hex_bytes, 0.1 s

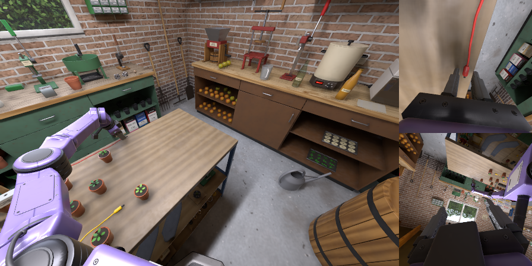R 422 45 72, -65 51 56, -37 44 -82, 94. L -487 570 606, 4 94 33, -71 -21 67, 30. Base. Head 15 42. Camera 606, 0 67 74, 100 0 0

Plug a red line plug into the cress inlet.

8008008008008008000008097FE82E800800800AF4800800800800800
